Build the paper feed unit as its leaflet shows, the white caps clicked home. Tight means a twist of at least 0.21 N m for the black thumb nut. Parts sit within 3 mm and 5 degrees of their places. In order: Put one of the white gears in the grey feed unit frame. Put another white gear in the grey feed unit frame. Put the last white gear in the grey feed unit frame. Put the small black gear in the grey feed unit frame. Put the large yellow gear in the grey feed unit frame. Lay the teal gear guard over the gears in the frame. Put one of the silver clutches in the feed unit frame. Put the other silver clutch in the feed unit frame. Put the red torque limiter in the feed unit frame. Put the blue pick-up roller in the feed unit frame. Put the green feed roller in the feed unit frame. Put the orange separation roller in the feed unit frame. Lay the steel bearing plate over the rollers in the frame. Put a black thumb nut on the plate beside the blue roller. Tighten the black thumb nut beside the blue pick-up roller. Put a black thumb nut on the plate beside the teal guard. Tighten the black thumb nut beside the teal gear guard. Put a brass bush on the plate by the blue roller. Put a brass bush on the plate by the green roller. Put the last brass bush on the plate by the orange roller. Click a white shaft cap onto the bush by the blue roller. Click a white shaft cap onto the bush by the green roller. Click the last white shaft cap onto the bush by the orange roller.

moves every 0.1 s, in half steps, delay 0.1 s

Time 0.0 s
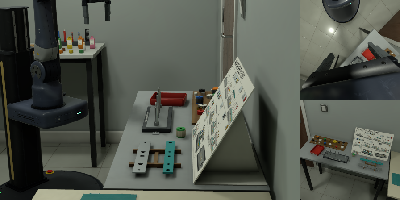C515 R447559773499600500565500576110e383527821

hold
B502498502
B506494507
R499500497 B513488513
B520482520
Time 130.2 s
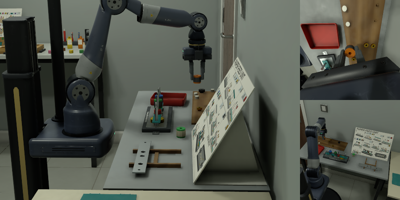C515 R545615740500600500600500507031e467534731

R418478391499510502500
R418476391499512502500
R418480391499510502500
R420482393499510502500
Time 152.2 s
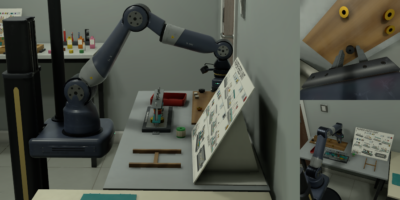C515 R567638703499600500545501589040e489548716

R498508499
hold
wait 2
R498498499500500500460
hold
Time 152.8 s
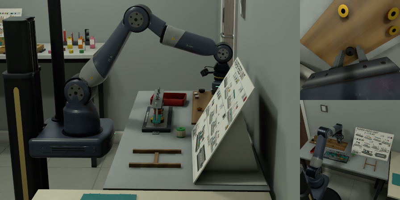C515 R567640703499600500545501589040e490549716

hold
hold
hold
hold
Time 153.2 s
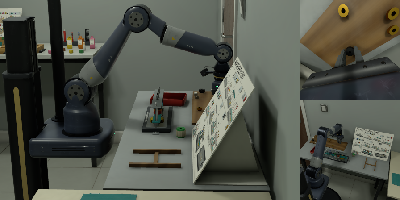C515 R567640702499600500545501589027e490549716

R497490501
R497474501
R494452501501494498500
R486430503501486498500
R462426511500472500500
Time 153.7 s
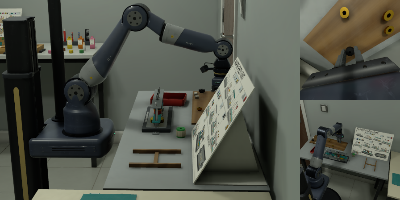C515 R567634703499600500543500590027e488547716

R430436523499456502500
R409450529499444502500
R404460530500440500500
R408470528500442500500
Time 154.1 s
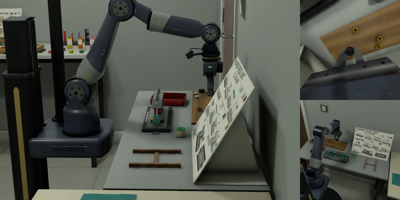C515 R554621707499600500514500599027e474537719

R409474529499440502500
R409474529501440503500
R407474530501442503500
R407476530499446502500
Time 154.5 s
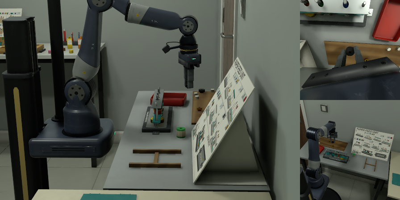C515 R534615713500600500470500595027e454530723

R411482530500452500500
R424492525502464501500
R437500519501476503500
R454506515499486502500
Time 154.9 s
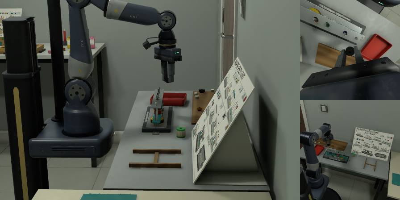C515 R515611719500600500439500579027e435527726

R473510509500494500500
R486508503
R496504499
hold
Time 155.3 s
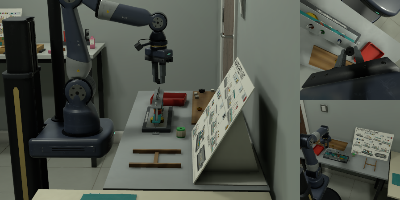C515 R508613721499600499433500575027e429527726

hold
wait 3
R501500498
hold
hold
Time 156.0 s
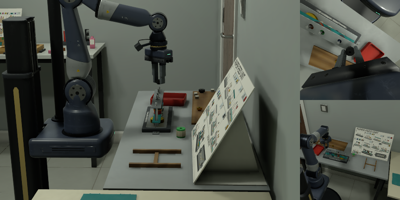C515 R509613721499600499434500575027e429527726

R500500500
hold
R500502500
R500508500
R500514500
R500512500
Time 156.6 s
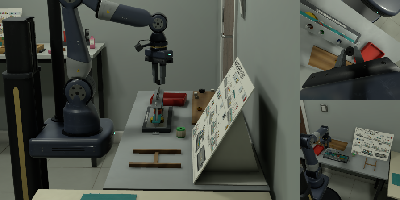C515 R509614722499600499434500575027e429527726

R500508500
R500506500
R498506499
R498506499
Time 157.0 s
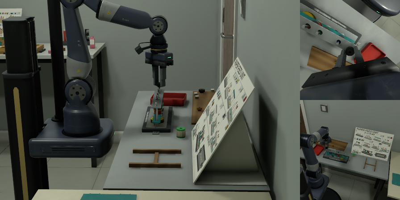C515 R509616722499600499434500575027e430527726

R501504498
R501504498
R498504499
R498504499
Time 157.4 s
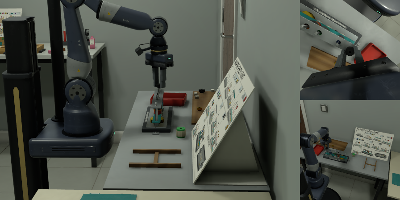C515 R509617722499600499434500575027e431527726

hold
hold
hold
R500502500
R500504500
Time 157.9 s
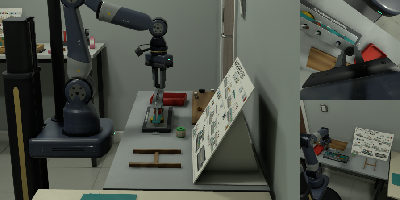C515 R509618721499600499434500575027e431527726

R500506500500522500500
R498504499500558500500
R500504500500584500500
R500504500500594500500
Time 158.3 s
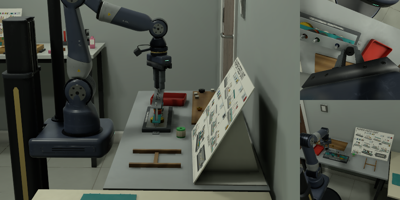C515 R509618722499600499457500590027e431527726

R500502500501596498500
R500502500501596498500
R500502500500594500500
R500502500500596500500
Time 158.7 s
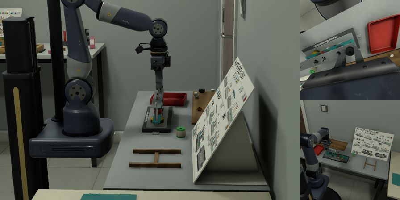C515 R509618721499600499526501597027e431527726

R500502500501596498500
R500502500501594498500
R500502500500596500500
R500502500500594500500
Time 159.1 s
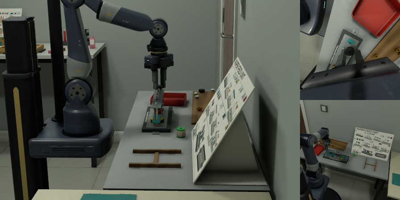C515 R509618721499600499582501557027e431527726

R500502500501594498500
R500502500501596498500
R500502500500596500500
R500502500498596499500
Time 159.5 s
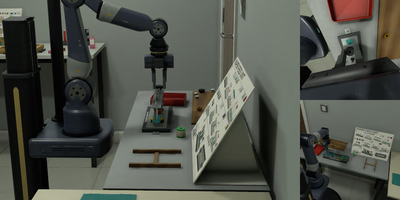C515 R509618721499600500599501489027e431527726

R500502500499594497500
R500502500501594498500
R500502500501596498500
R500502500500596500500
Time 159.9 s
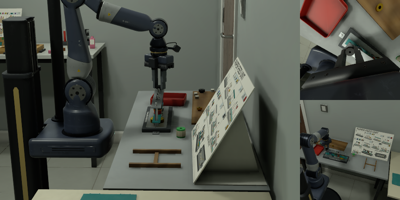C515 R509618721499600500569500428027e431527726

R500502500500592500500
R500502500498564499500
hold
hold
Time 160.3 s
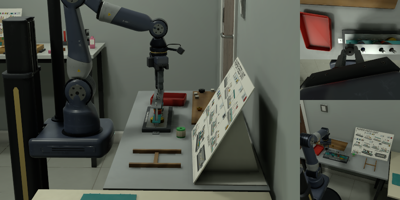C515 R509618721499600499521500402027e431527726

hold
R500500500500502500510
R500500500500502500507
hold
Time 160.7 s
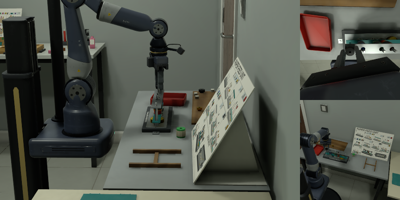C515 R509618722499600500520500402035e431527726

hold
R501500498500482500500
R501500498500440500500
R498500499500406500500
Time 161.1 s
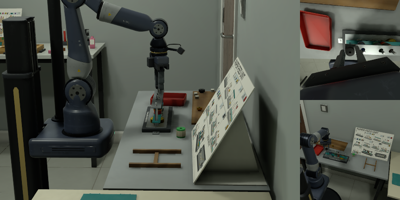C515 R509619722499600499531500405034e432527726

R498500499500392500500
R500500500500390500500
R500500500500390500500
R498500499500392500500
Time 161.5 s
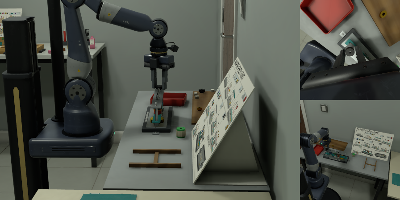C515 R509619722499600499590500456034e431527726

R498500499502390501500
R501500498501390503500
R501498498499390502500
R500498500500390500500
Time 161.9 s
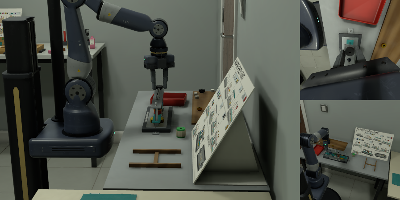C515 R509619721499600499593501536034e432527726

R498500499500390500500
R498500499500390500500
R500500500500390500500
R500500500500392500500
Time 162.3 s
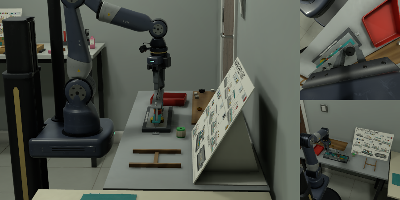C515 R509619722500600499536501593034e431527726

R500500500499392502500
R498500499499390502500
R499500497500390500500
R501500498500392500500
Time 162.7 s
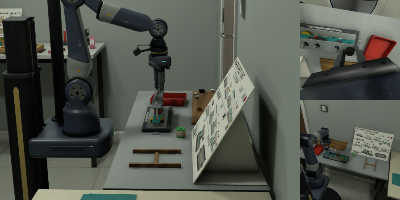C515 R509619722499600499457500590034e431527726

R500498500499392502500
R500498500499390502500
R498500499500390500500
R498500499500392500500
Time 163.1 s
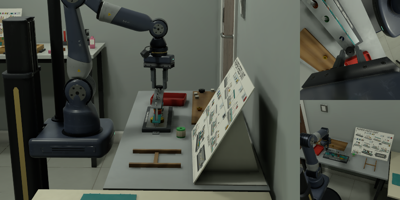C515 R509618722499600499405499530034e431527726

R500500500500392500500
R500500500500390500500
R500500500499390502500
R498500499499390502500
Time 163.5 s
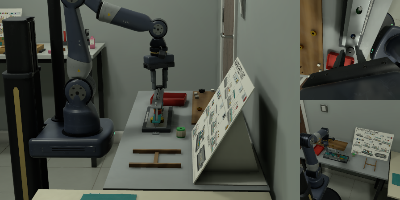C515 R509619722499600499413499450034e431527726

R499500497500392500500
R499498497500408500500
R500498500500450500500
hold
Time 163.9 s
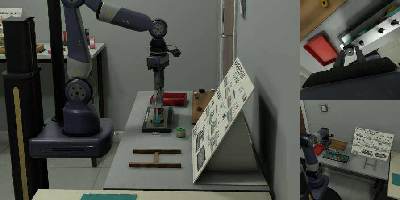C515 R509618721499600499467499406034e431527726

hold
R498500499500500500466
hold
hold
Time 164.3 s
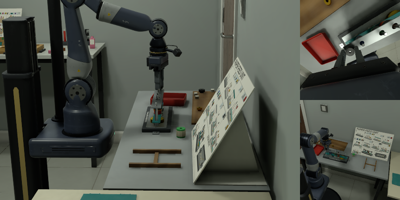C515 R509619722499600499470499405028e431527726

hold
R500500500500504500500
R501500498500538500500
R501500498500580500500
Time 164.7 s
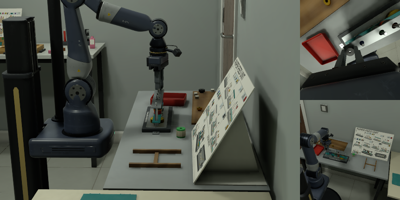C515 R509619722499600499459499409027e431527726

R501500498500604500500
R501500498501610498500
R501500498501610498500
R501500498501610498500
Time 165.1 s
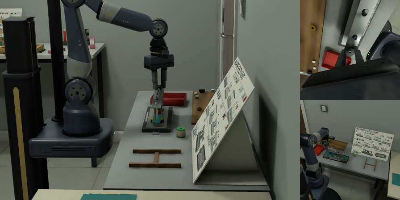C515 R509619722499600499410499456027e431527726

R500500500501610498500
R500500500501610498500
R500500500498610499500
R501500498498610499500
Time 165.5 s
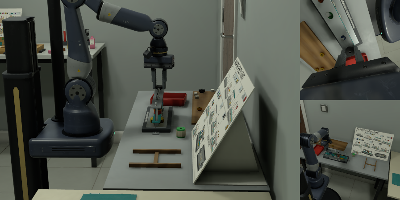C515 R509619722499600500407499536027e431527726

R501500498501610498500
R500500500501610498500
R500500500499610497500
R500500500498608499500
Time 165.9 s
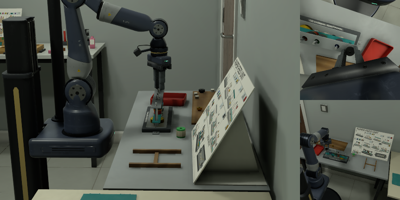C515 R509619722499600500463500593027e432527726

R500500500500612500500
R500500500500612500500
R500500500500610500500
R500500500501608498500
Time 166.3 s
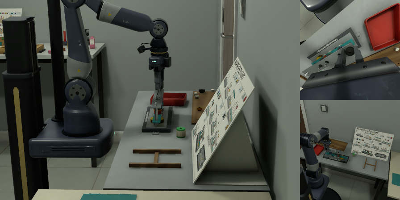C515 R509619721499600500543501590027e432527726

R500500500499610497500
R500500500498610499500
R500500500500608500500
R500500500501610498500
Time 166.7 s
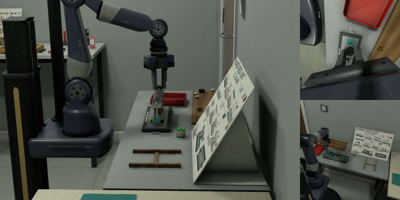C515 R509619721499600499595501531027e431527726

R500500500501612498500
R500500500501610498500
R500500500501608498500
R500500500499610497500
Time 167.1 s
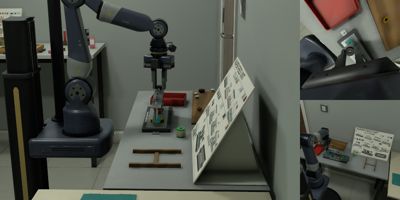C515 R509619721499600500581501442027e432527726

R500500500499610497500
R500500500500606500500
R500500500500572500500
R500500500500530500500
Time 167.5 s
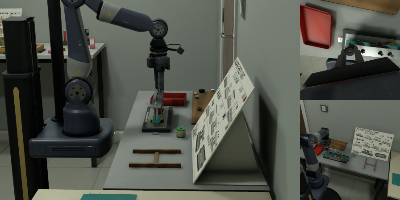C515 R509619721499600500527500404027e432527726

hold
hold
R500500500500500500510
R500500500500500500507
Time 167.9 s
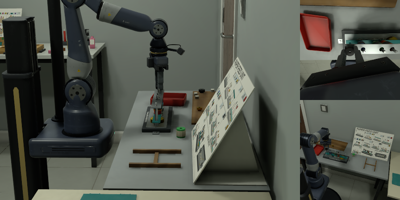C515 R509619721499600500521500402027e432527726

hold
hold
R501500498500484500500
R501500498500442500500
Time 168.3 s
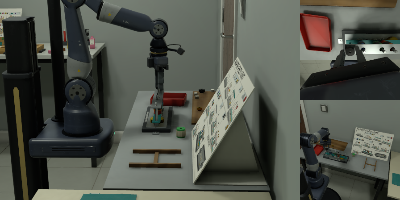C515 R509619722499600499522500403034e432527726

R498498499500406500500
R498498499500392500500
R498500499500390500500
R500500500500390500500
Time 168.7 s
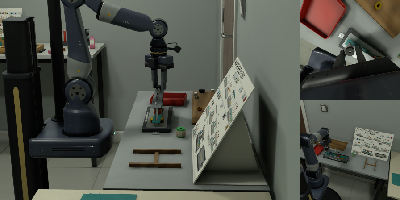C515 R509619721499600499579500438034e431527726

R500500500500390500500
R500500500500390500500
R498500499501390503500
R499500497499392502500
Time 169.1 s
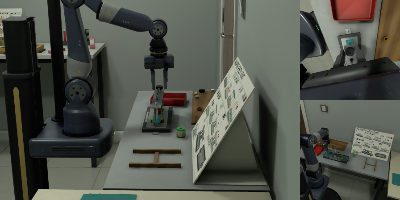C515 R509619722500600499599500517034e431527726

R501500498500392500500
R500498500500390500500
R500498500500390500500
R498500499499390502500
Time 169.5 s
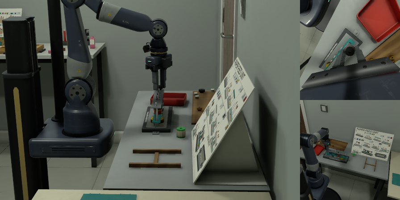C515 R509619722500600499555501583034e431527726

R498500499499390502500
R500500500501390503500
R500500500502390501500
R501500498500390500500
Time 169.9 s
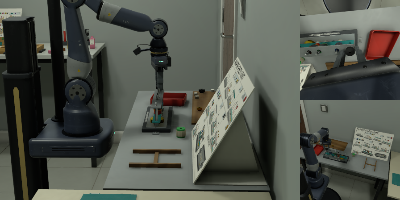C515 R509619722499600500476500597034e432527726

R498498499500392500500
R498500499500392500500
R500500500500392500500
R500500500500390500500
